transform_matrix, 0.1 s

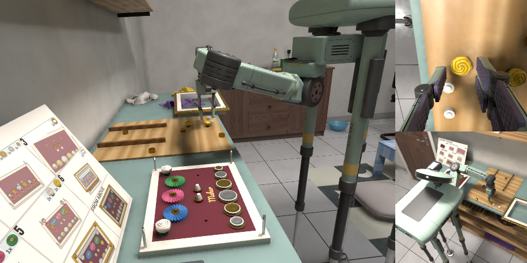R 536 -212 67, 0 0 -100, 100 0 0, 38. Base. Camera 661 844 383, -7 -93 -35, -99 10 -5
matrix: 0.004 1.000 -0.001 0.536 1.000 -0.004 0.003 -0.212 0.003 -0.001 -1.000 0.067; gripper: 0.038
base: 0.000 0.000 0.000

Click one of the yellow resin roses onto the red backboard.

matrix: 0.012 1.000 0.000 0.536 1.000 -0.012 -0.007 -0.212 -0.007 0.000 -1.000 0.045
